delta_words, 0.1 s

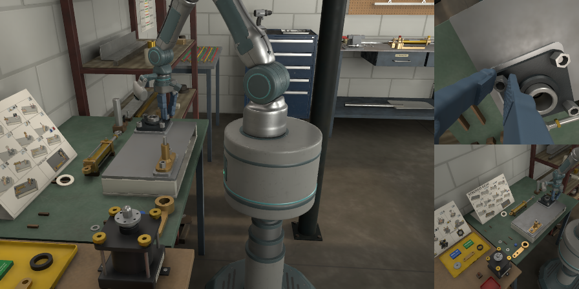R -216 511 1421, 1 100 -1, -70 0 -72, 18. Base. Camera 1441, 0 41 91, 100 0 0

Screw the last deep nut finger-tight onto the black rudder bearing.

R left 3 away 4 cw 29 tipright 1 close 18 B500500500
